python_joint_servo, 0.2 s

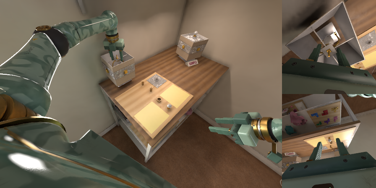R joints 31 39 -25 123 102 -107 13, 424 -145 167, 18 55 -81, -94 33 1, 46. L joints 96 51 -92 54 124 -105 61, 572 475 198, 2 0 -100, 41 -91 1, 50. Torso joints 360. Base. Camera 125 38 571, 55 32 -77, 50 -87 0
right.servo_j([0.549, 0.674, -0.435, 2.144, 1.786, -1.865, 0.224])
right.gripper.move(0.046)
left.servo_j([1.667, 0.883, -1.613, 0.948, 2.167, -1.824, 1.057])
left.gripper.move(0.050)
torso.move(0.360)
base.move(0.000, 0.000, 0.000)

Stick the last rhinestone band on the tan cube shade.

left.servo_j([1.668, 0.885, -1.613, 0.953, 2.168, -1.825, 1.060])
left.gripper.move(0.074)
